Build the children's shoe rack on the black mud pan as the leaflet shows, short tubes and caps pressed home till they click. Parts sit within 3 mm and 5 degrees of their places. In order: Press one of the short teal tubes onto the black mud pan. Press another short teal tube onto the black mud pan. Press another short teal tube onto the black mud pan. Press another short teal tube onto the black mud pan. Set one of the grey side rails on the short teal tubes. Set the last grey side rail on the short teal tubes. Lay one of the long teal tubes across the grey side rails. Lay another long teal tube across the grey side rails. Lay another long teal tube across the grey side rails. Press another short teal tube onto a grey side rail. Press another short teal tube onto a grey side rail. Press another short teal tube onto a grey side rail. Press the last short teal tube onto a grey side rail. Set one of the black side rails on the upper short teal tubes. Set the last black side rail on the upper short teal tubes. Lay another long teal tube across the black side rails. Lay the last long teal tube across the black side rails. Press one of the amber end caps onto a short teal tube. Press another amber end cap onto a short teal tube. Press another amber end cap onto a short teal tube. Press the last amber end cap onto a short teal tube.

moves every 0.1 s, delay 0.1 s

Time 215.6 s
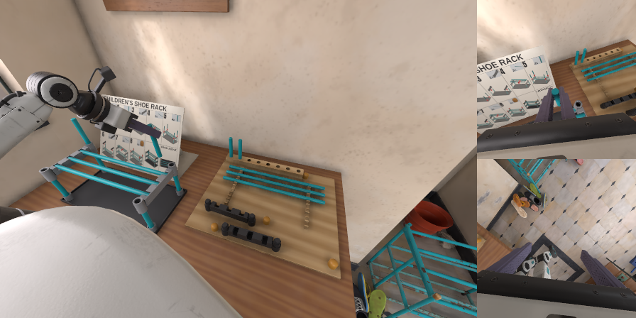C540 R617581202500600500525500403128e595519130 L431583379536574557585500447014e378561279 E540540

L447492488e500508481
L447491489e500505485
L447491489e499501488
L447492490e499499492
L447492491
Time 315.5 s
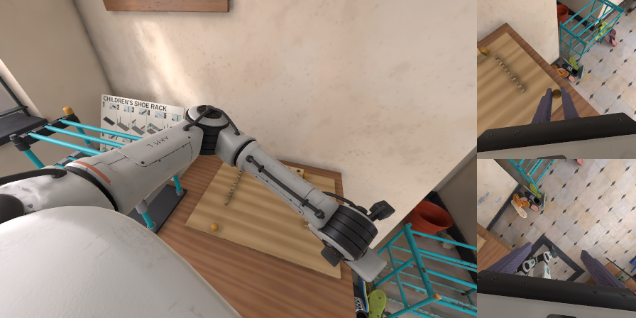C540 R617581202500600500525500403128e595519130 L567623301539588526557499418022e484551331 E540540

L490448505500498501500e491472506
Re500500500 L488449507500498501500e489472505
L485451509500497500500e484472506
L481452510500497500500
L477454513501497501500
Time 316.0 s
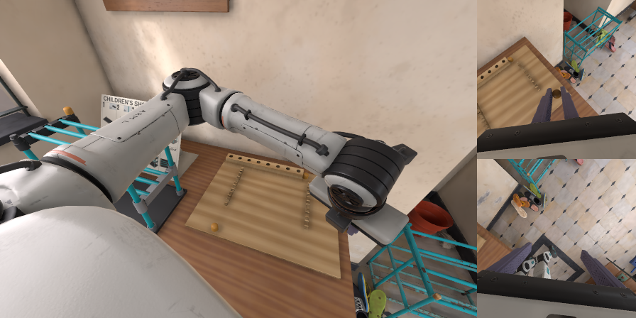C540 R617581202500600500525500403128e595519130 L560595305538588528560499420022e478536335 E540540

L473457515500497501500
L469461517500497500500
L465465519500496500500
L462469521500496501500
L459474523500496501500e455490500
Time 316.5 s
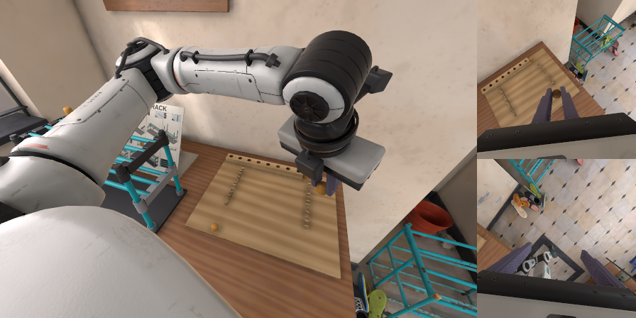C540 R617581202500600500525500403128e595519130 L543572314537588530565499424022e461525338 E540540

L457479524500496501500
L455483525500496500500
L454488526500495500500
L453492526500495501500
L453495525500496501500
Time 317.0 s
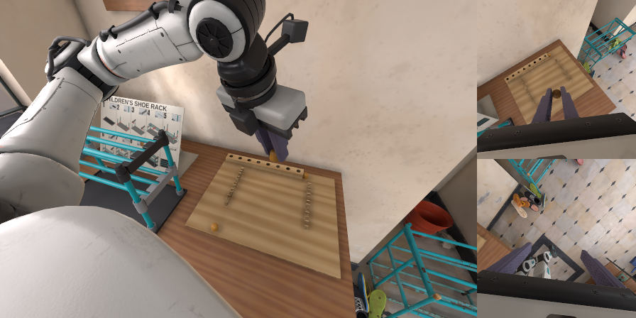C540 R617581202500600500525500403128e595519130 L519562327534588533570499429022e434525336 E540540

L452498525500496501500
L452500525500496501500
L452501524500496501500
L451501523500496501500
L450502521500495501500
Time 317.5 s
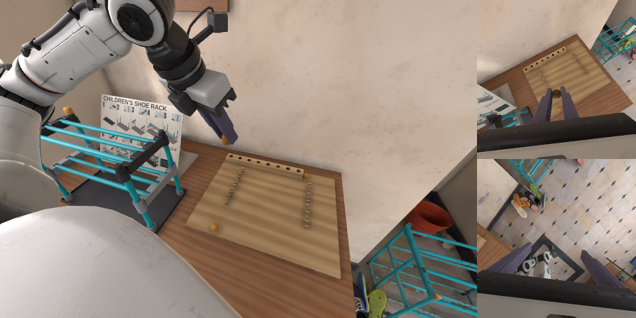C540 R617581202500600500525500403128e595519130 L493562341532588535575499434022e406533325 E540540

L450502519500495500500
L449501517500496500500
L449501515501496501500e474515463
L448502514501496501500e479516465
L448501513500496501500
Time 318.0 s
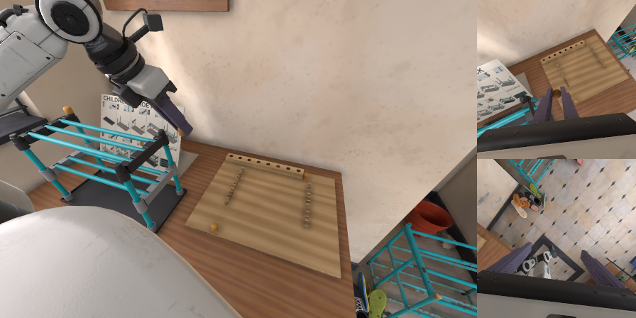C540 R617580202500600500525500403128e595519130 L465562351529588538580500440022e386540305 E540540

L448501511500496500500
L447502510500496501500
L447502509500496501500e491512473
L447502508500495501500e494512477
L447501508500495500500
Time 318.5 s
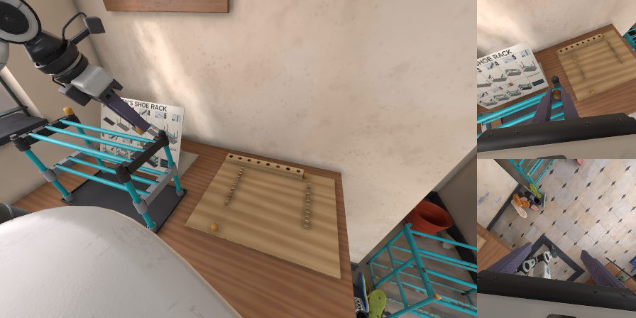C540 R617581202500600500525500403128e595519130 L435564357526588539584499445022e378548287 E540540

L446501506500496501500
L446502505500496501500
L447502505500496501500e495495479
L447501504500496501500
L446500503501496501500
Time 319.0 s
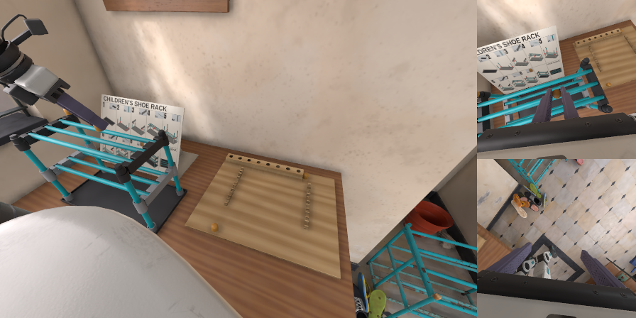C540 R617581202500600500525500403128e595519130 L406564360523588540587499451022e375550275 E540540

L446501503501496500500
L446502503500495501500
L446502502500495501500
L447501501500496501500
L447501501500496501500e500493508
